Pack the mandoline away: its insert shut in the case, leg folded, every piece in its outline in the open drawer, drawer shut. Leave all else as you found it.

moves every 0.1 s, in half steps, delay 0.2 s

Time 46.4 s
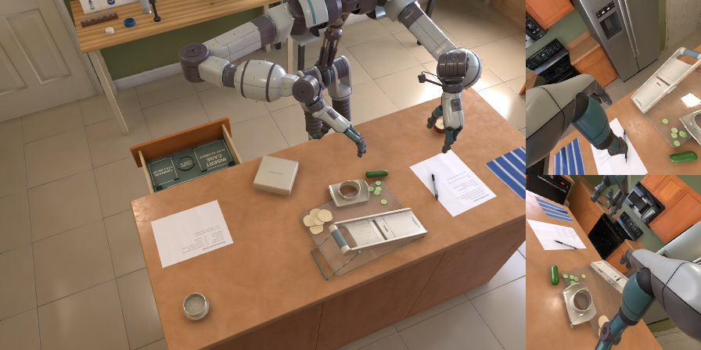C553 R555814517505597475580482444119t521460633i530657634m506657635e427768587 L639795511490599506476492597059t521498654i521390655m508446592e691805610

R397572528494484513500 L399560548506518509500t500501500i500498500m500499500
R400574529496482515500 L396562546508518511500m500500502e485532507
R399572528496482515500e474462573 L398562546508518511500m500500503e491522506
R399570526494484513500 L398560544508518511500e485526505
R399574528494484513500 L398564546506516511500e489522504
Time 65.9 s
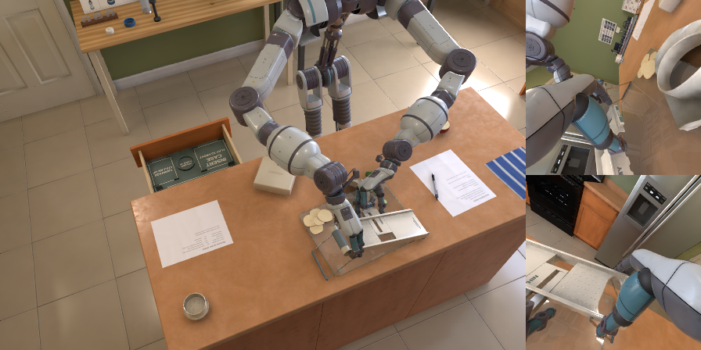C553 R560839437500600500539500408115t522488652i530628654m506620655e475789548 L586854472502572431588532536058t521495654i522388655m508446593e682794600

Lt500497500i500503500
Lt500497500i500504500
Lt500497500
Lt500497500i500504500
Rt494518502i499479505 Lt500497500i500504500
Lt500497500i500504500
Lt500496500i500504500
Li500504500
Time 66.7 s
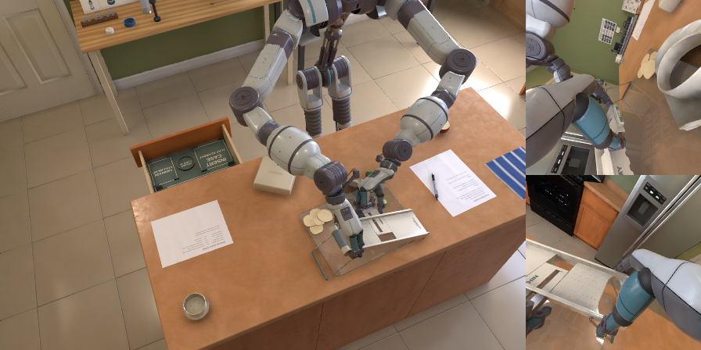C553 R561839437500600500539500408116t522488652i530630654m506620655e475789548 L586854472502572431588532536048t522490654i522396655m508446593e682794600

Lt500496500i500504500
Lt500501500i500505500
L500502498i500505500
Lt500495500
Rt495518502m501487500 Lt501482498i502514498m500500497
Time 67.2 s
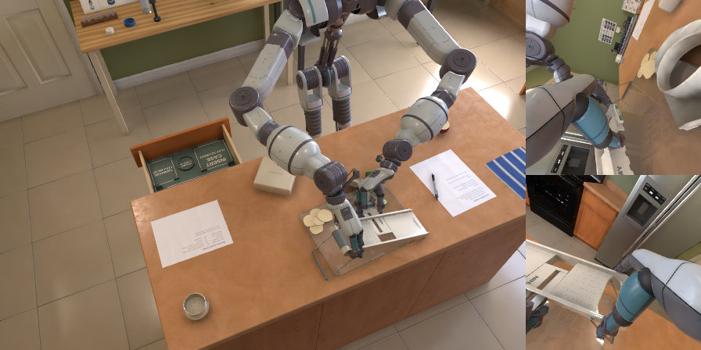C553 R561839437501600500539500408117t521487651i530630654m506619655e475789548 L586854472502572431588532536043t522488654i522401655m508446593e682794600

Lt502471496i503524496m500501496
L500502500t502469495i504528494
L495500509t502468494i504531493m500500496
L490500522m500500496
L484500535m500500496
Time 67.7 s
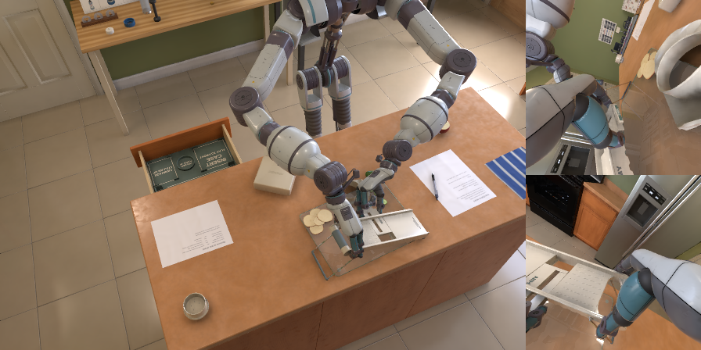C553 R561839437501600500539500408117t522487651i530630654m506619655e475789548 L586854472502572431588532536039t522485653i522403655m508447589e682794600

L481502542m500500496
L482500546502500502500
L482496546505502503500m500500496
L483488545513506506500
L489478541520508509500m500499497
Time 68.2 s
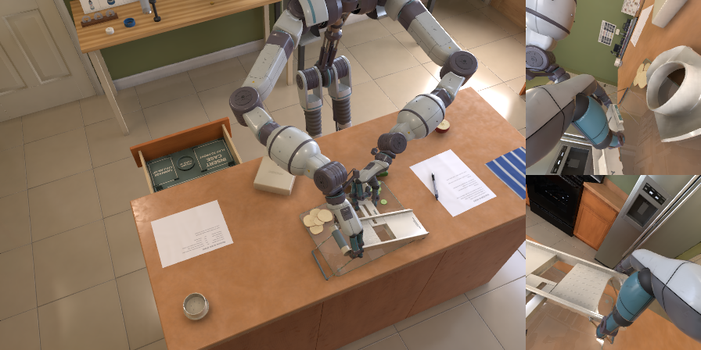C553 R561839437501600500539500408117t522487651i530630654m506619655e475789548 L582853482502573431587532537039t522484653i522403655m508446583e685800604

Rt495517502i499476505m501487499 L495472531524508510500
L498476523524508510500
L502484510t501469495m500499498
hold
hold
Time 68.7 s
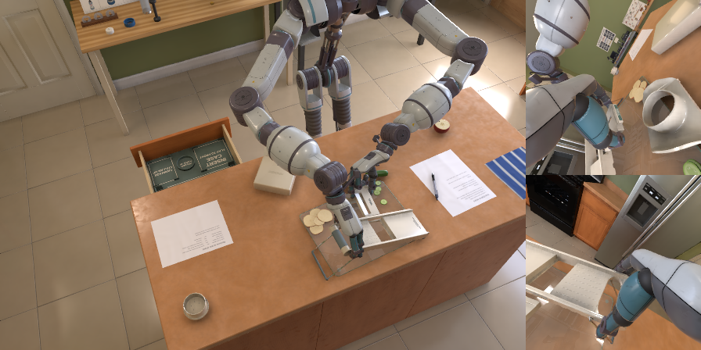C553 R561839437500600500539500408116t522487651i530628654m506619655e475789548 L580848491493582443587533536040t522484653i522403655m508445580e690784603

L501498496502500500500
hold
hold
hold
R500502498500500500500
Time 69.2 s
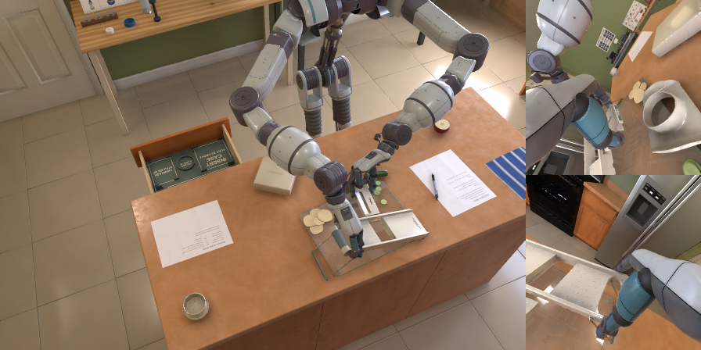C553 R561839437500600500539500408116t522487651i530628654m506619655e475789548 L580848491493583445587532537040t521485653i522403655m508444578e690778602

hold
hold
hold
R500500500500500500500
Rt497517502
hold
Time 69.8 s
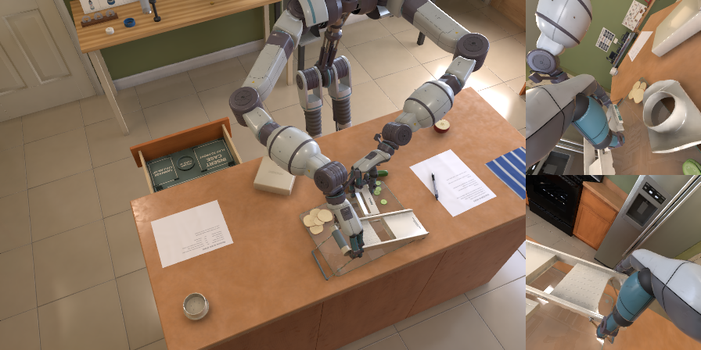C553 R561839437500600500539500408116t521487651i530628654m506619655e475789548 L580848491493583445587532537040t521485653i522403655m508444578e689778602

hold
Rt498512502i499484504m500490500
Rt500503501i500495501m500497500
Rt500499500i500499500m500501500
Ri500499500
Rt500501500i500501500m500501500
Rt500501501i500501500m500501500
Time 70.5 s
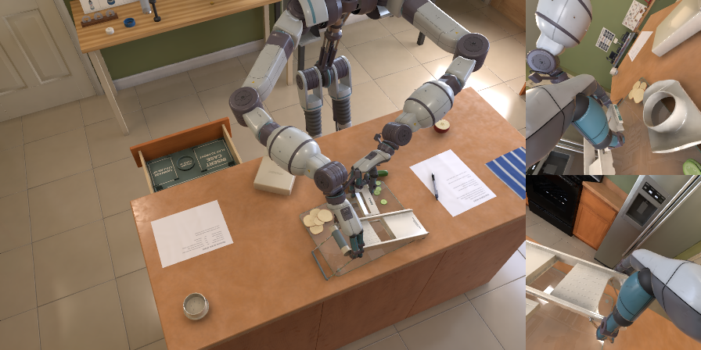C553 R561839437500600500538500408119t521484651i531628654m506621655e475789548 L580848491493583445587532537040t521485653i522403655m508444578e689778602

Rt500499500i500503499m500503500
R500502500t500496499i500506497m500509499
Rt501495498i499509494m500512497
Rt501492496i499512493m500513495
Rt499490493i499510493m500512493
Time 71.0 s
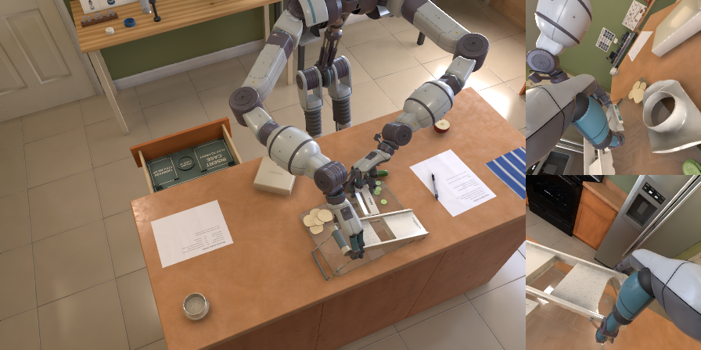C553 R561839437500600500539500408119t521481650i531634652m506627655e475789548 L580848491493583445587532537040t521485653i522403655m508444578e689778602

Rt503489492i500507495m500510494
Rt500496496i500502498
Rt500501499i500499500
Rt501504502i500498502
Rt500503502i500498502
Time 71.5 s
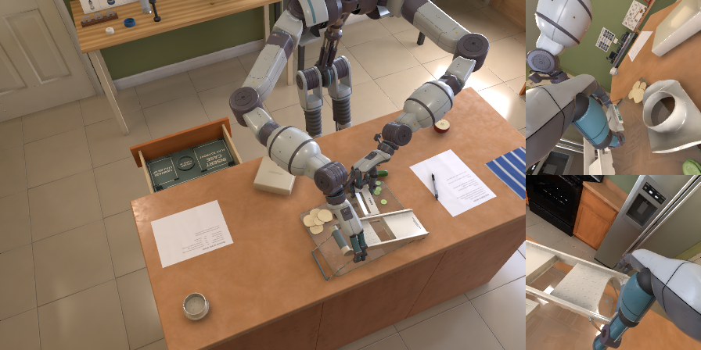C553 R561839437500600500539500408119t522469642i530646644m506643647e475789548 L580848491493583445587532537040t521485653i522403655m508444578e689778602

Rt500501501 L498494502
L490474514500504500500
R500496500i500499500 L481450530500506498500t503468495
R498476500500496500500 L465432555501512494500
R493458505498496502500t499498498i500502498m500502498 L452434577501516492500
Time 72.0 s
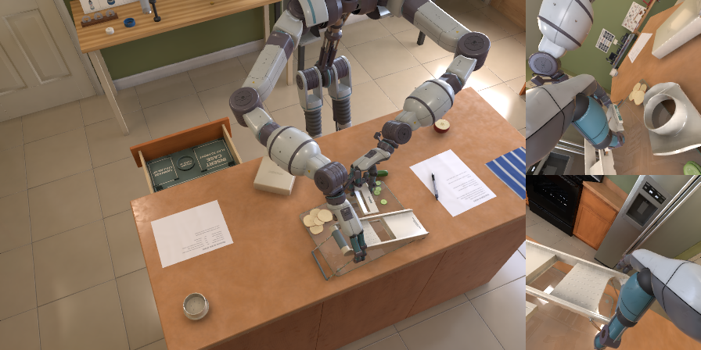C553 R561839437500600500539500408119t522473644i530643646m506643647e475789548 L579845493492583445588532535040t521485653i522403655m508444578e690777602

R480448528496490503500t496495497i500506496m500506496 L441450595500520490500
R465458557497484505500t497491495i500509493m500509493 L435478607500520488500
R446472584495478509500t501489491i500510491m500510491 L430492610500522488500e493474495
R433478603493474509500t503492491i500508492m500508492 L428498610500522488500e488474492
R428484612493470509500 L430500610500524488500
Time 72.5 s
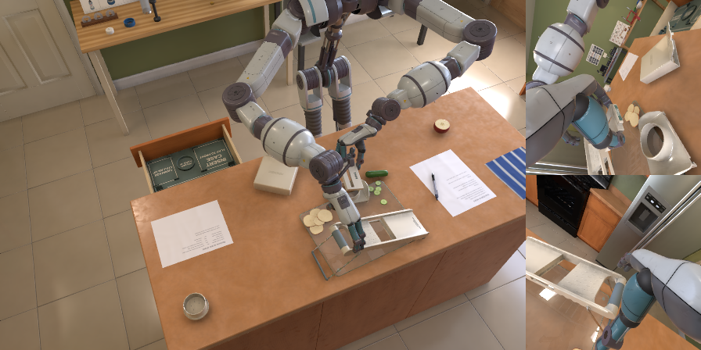C553 R556830444498600498546499411119t519466641i530649640m506650641e469786551 L566834514491583445594525522040t522485653i522403655m508444578e692764602

R426490614495468509500t501499498 L430502612500524488500
R428496614495468509500 L432498609500524488500
R428504614495470509500 L432500609500522488500
R430514613493470509500 L432502609500522488500e459478475
R428522614493470509500 L430504612500522490500e452480472
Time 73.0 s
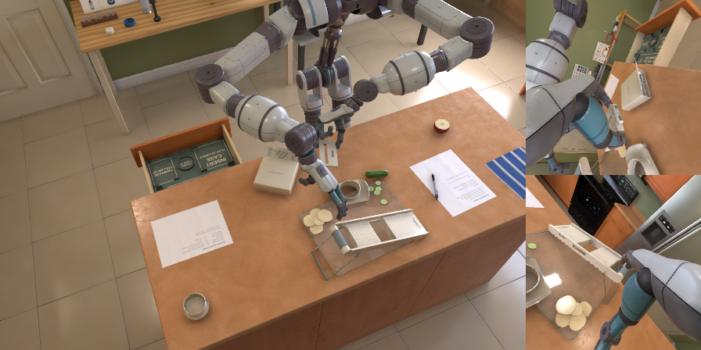C553 R538827471490599488568498426119t522460633i530656634m506657635e442779569 L549833542489584446599515502040t522485653i522403655m508444578e688760600

R428532612493470507500 L432508609498522488500
R430540610495470507500 L433522605498522488500
R431550607495472505500 L440546598500520490500
R435556605493472505500e456440597 L448568584501518492500
R434562603492472503500e462444596 L461584566501514494500
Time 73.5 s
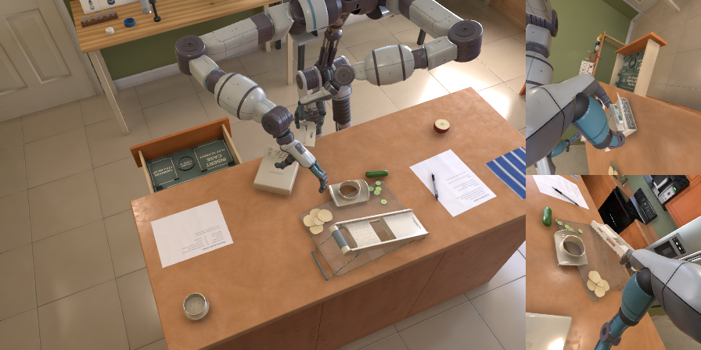C553 R520833498487596477584499446119t522459633i530656634m506657635e422765595 L532837569487584447598505483040t522485653i522403655m508444578e675758593

R436562600492472503500 L472584548499510496500
R439554592492476503500 L482566527499506496500
R448554584495478505500 L491550520500504498500e490560500
R462538561494484503500 L497524509e500540502
R475526541498490502500
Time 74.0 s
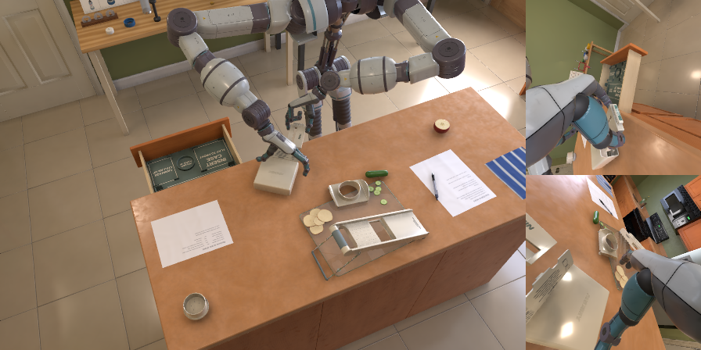C553 R505848522489594466594499467119t522459633i530656634m506657635e414750618 L524855583486584448597500474040t522485653i522403655m508444578e664773588

R489510518
R495506507500498500500 L500500498
hold
hold
hold
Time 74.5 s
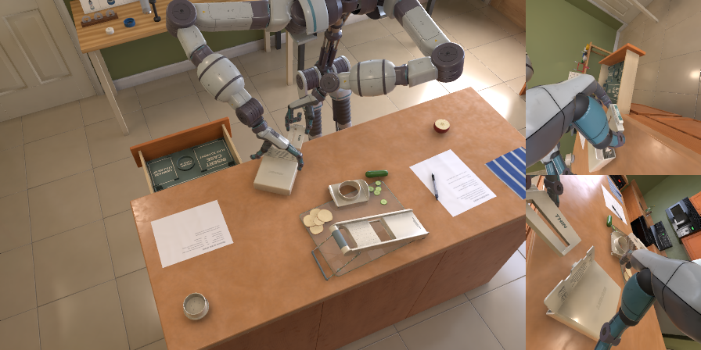C553 R500853529490593463596500474119t522459633i530656634m506657635e413744624 L524857583486584448596500473040t522485653i522403655m508444578e664778588

hold
hold
L500498502
hold
L500498502
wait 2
R500502498504500499500
R497514494514500498500
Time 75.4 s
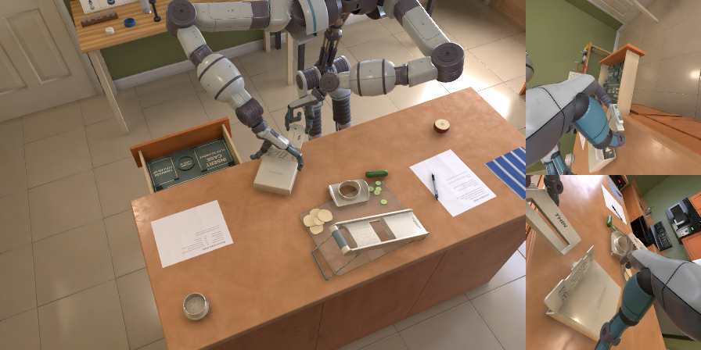C553 R500853529490593463596500474119t522459633i530656634m506657635e413744624 L524857584486584448596500473040t522485653i522403655m508444578e664778588

R496526489525500494500
R495538485537500492500
R497542480541500489500 L499502496
R497542482537502490500 L496508487
R498538486529502493500 L492514475e496520503
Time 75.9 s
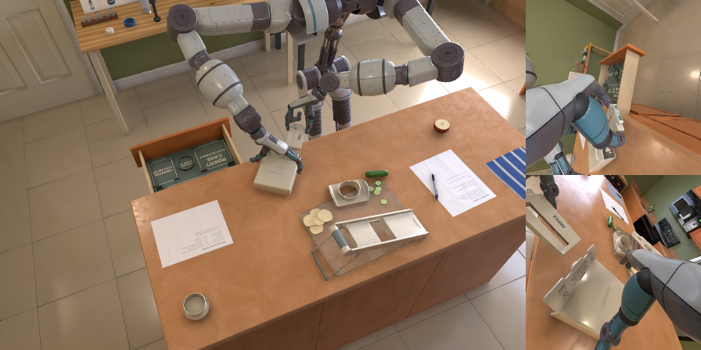C553 R500857528494597478596500474119t522459633i530656634m506657635e413749619 L524857584486584448596500473040t522485653i522403655m508444578e664778588

R499534494520500497500 L491518469498502500500e499538504
R500528500t500503503i500499501m500499501 L491520469e497536505
R500518502t500506507i500496505m500495505 L493520471e497538505
Rt500510508i500492507m500492507 L491516473e497538507
Rt500510508i500490509m500490509 L495512485500500500500e499534506
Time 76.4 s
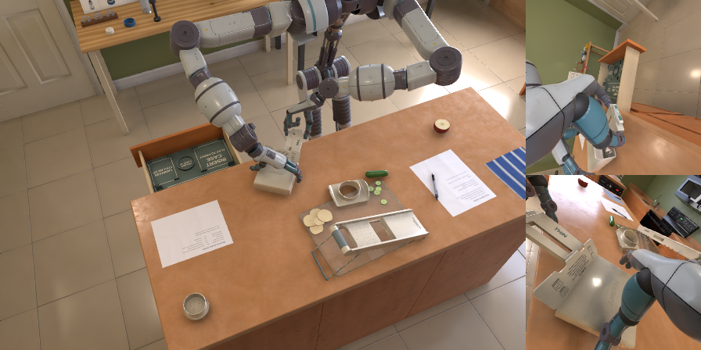C553 R500867527500600501596500474119t522460634i530656634m506657635e416758609 L522860578485584448596500473040t522485653i522403655m508444578e664783589

Rt500501502i500489509m500489509 Le501516504
Rt500497496i500489508m500489508
Rt500497497i500497501m500500499
Rt500509504i500495501m500501498
Rt500521511i500492501m500497498
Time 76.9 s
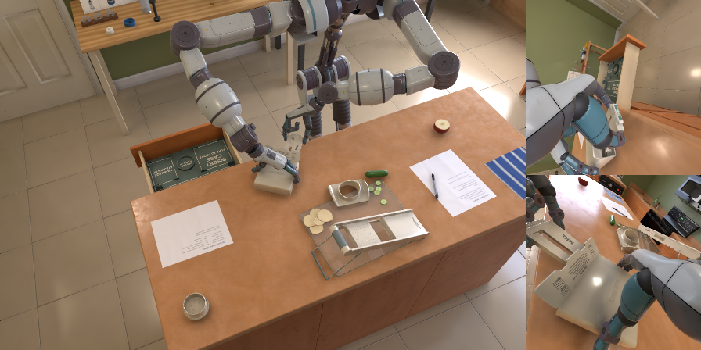C553 R500867526500600500596500474119t522464639i530645645m506644647e416758609 L521862574485584447596499472040t522485653i522403655m508444578e664789590

Rt500517509i500494502m500496501
Rt499513506i500490504m500494502 L500500500
Rt499513506i500489505m500493503
Rt500514506i499488505
Rt500515506
Rt500516506i499488505m500493502 L500500498
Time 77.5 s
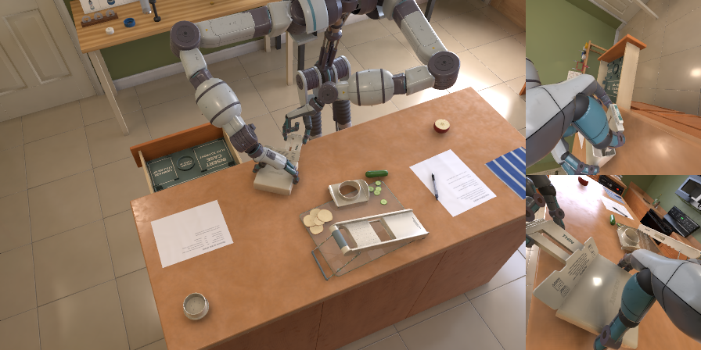C553 R500867527499600500596501474119t521470642i530643645m506643646e416758609 L521863574485584447596499472040t522485653i522403655m508444578e664789590

L497502494
Rt500516507i500486506m500492502 L496504490498500500500
L496504490
Rt500518507i500484506m500491502 L496504490498500500500
L496502490e499518504
Rt500520507m500491502 L496504490498500500500e501530508
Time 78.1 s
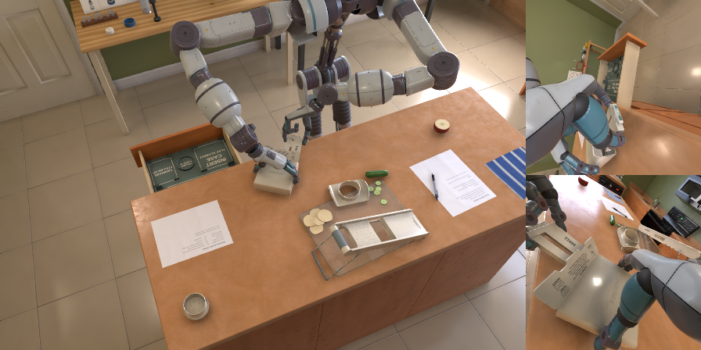C553 R500867527500600500596500474119t522470643i530644645m506643646e416758609 L520863573485583447596499473040t522485653i522403655m508444578e663789590

Rt500521508i499483506 L498504490496500501500e504536510
L498506490494500501500e504532510
L498506490494500501500e503528508
L498506490494500501500e501520508
Rt500522508m500490503 L498506490494500501500e501518506
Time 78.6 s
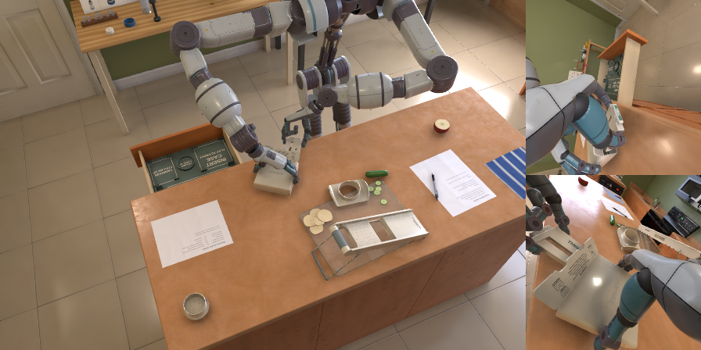C553 R500867527500600500596500474119t522471643i530643645m506643646e416758609 L519864570485582445596499472040t522485653i522403655m508444578e663795591

L499506492492500503500e503516508
L501506494492500503500e505518507
L503502493492500501500e505514507
L503500493494500501500
L501500492496500501500
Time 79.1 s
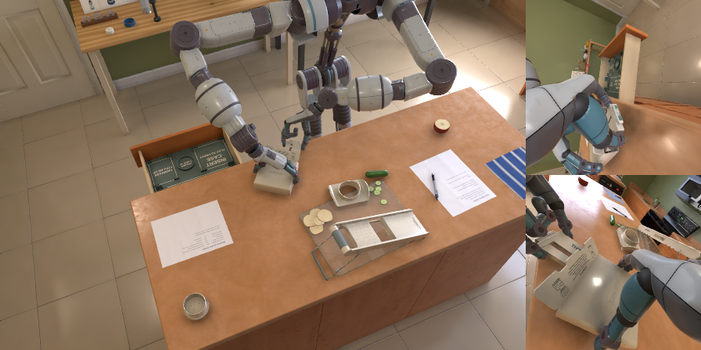C553 R500867527500600500596500474119t521470643i530643645m506643647e416758609 L519866568483578440596499472040t522485653i522403655m508444578e664800593

L501502492496500501500t501468494
L498504490
L496504490496500501500
L496502489
L496502489498500502500
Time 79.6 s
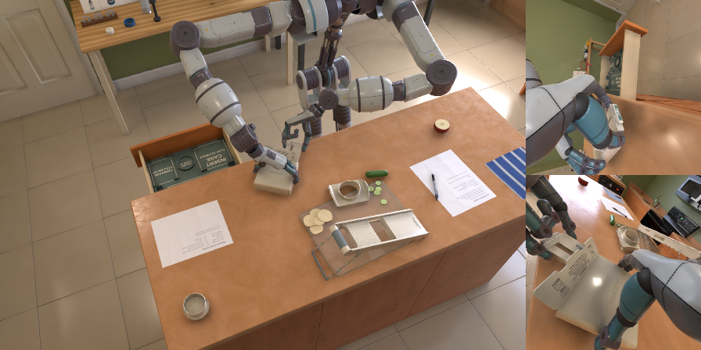C553 R500867527500600500596500474119t521470643i530643645m506643647e416758609 L519866566483576437596499472040t522485653i522403655m508444578e665802594

L496504489498500502500
L496504490496500501500
L497502492
hold
hold
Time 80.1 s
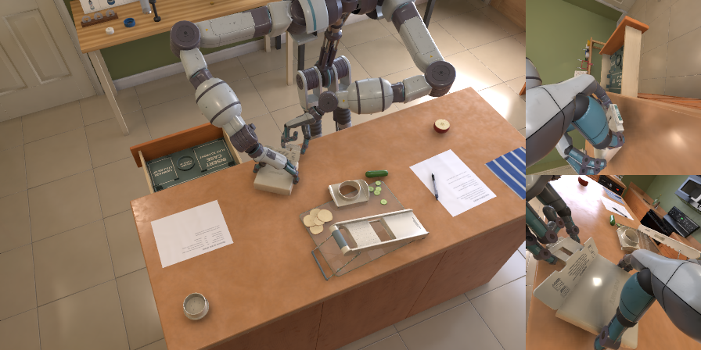C553 R500867527500600500596500474119t521470644i530643645m506643647e416758609 L518867563482574436596499473040t521485653i522403655m508444578e664803594

hold
L495500485
L491500469
L489502457e485500494
L489502459e488520502
Rt501521507m500489502 L488502464e489534508
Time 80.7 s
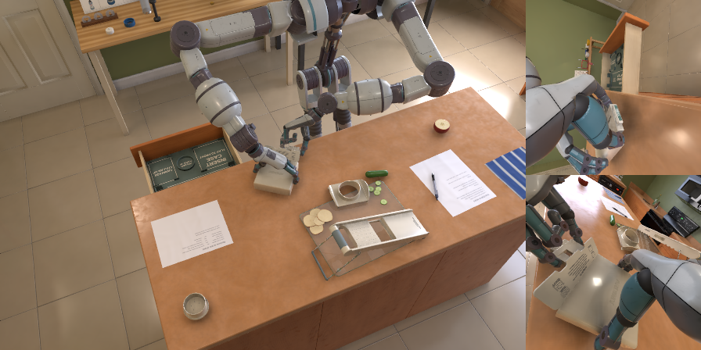C553 R500867527500600500596500474119t521470644i530643645m506643647e416758609 L517866560482574435596499472040t521485653i522403655m508444578e662802593

L490500467t502476497i503523496e489534508
L495502481t501492499i501508499e493524507
Lt500501500i500499500
hold
L500500500t500501500
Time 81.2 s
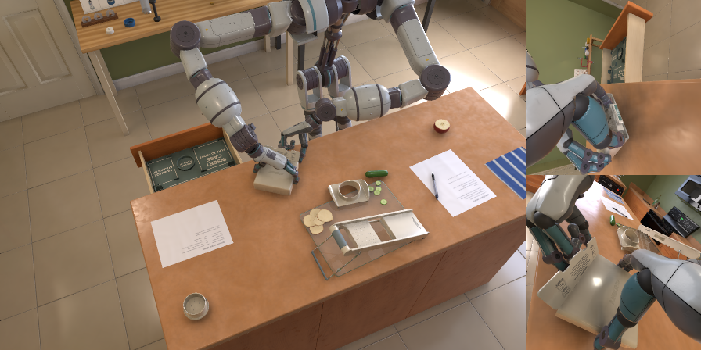C553 R500867527500600500596500474119t522471643i530643645m506643646e416758609 L515867551482574435596499472041t522485653i522403655m508444578e660808594

Li500499500
Lt500502500i500498500
Rt499520507i499484506m500488503 Lt500505500i500493500m500501504
Lt500508500i500489500m500500506
Lt500508500i500490500m500501512
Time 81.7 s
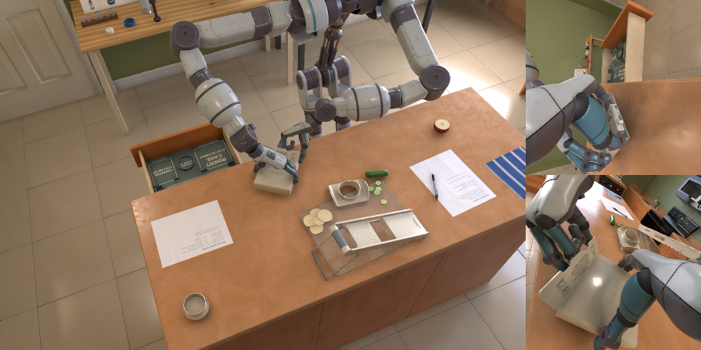C553 R500867526500600500597500474119t522471643i530644645m506643646e416758609 L515867551482574435596499472045t522488653i522400655m508444578e660808594

Lt500504500m500500511
Lm500498509
L500498502m500499509
L505490517
L510484533498496498500m500501503
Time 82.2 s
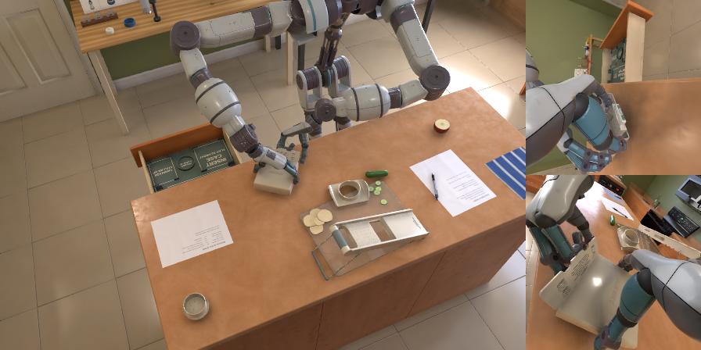C553 R500867527500600500596500474119t522471643i530644645m506643647e416758609 L515867551482574435596499472058t521495653i522389655m508444593e660808594

L516488544485484494500m500501497
L520494547472472489500m500501495
L522500545461464486500
L525502538459460485500
L531508525467468487500
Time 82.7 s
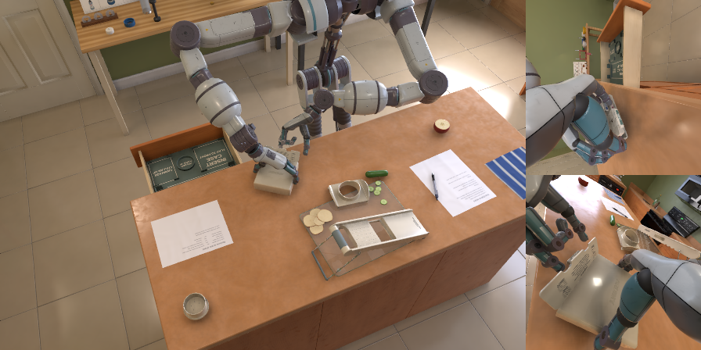C553 R500867527500600500596500474119t522471643i530644645m506643647e416758609 L519864560494566425599492485058t521495653i522389655m508446594e661818599

Rt499519507 L536512506478478492500
L534514484487488494500
L523514470e513496502
L509508458i500502500e505484491
L498506452e496484487
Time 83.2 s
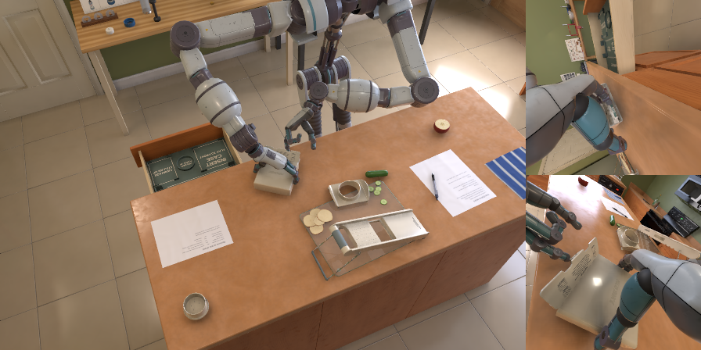C553 R500867526500600500596500473119t522471644i529644645m505643647e416758609 L527865562514549414598484507059t521495653i521386654m508446593e658832607

Rt497519507i501484506m502488503 L492504453i500508501e487488486
L493504457i501510501
L495504460i501510501
L499504468i501512501
Rt496519507m503487503 L502504477i501513502
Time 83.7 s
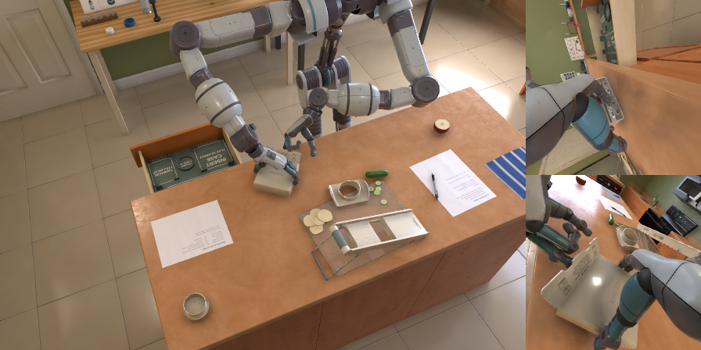C553 R500867526500600500596500472119t522471644i528644645m504643647e416758609 L525866552514548413598484507061t521495653i520383654m508446593e657829605

L504502485i501514502
Li502515502
Li502515501
Li502516501
L511502502i501517501
L516496524502496498500i501517501
